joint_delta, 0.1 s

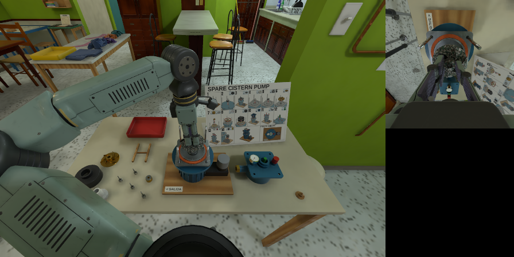R joints -70 106 67 121 60 95 32, 590 3 225, 0 -11 -99, 100 0 0, 24. Torso joints 617. Base. Head 0 43. Camera 239 0 592, 73 0 -68, 0 -100 0

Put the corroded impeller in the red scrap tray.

R508512505501503504493489 B500500500
